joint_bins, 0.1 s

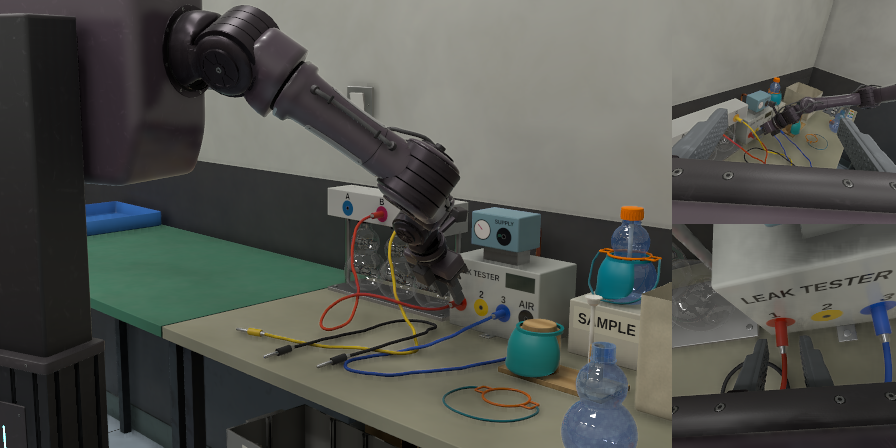R joints 27 51 -46 84 -25 -38 98, 618 -340 77, 63 -10 -77, -35 -92 -17, 30. L joints 29 67 -17 108 -42 48 -109, 494 158 478, 15 -99 -7, -98 -16 13, 110. Torso joints 812. Base. Camera -958 -907 522, 87 45 -18, 46 -89 0

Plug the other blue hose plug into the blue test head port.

120 136 132 143 122 118 138 94 128 128 128 128 128 128 128 255 128 128 128 128
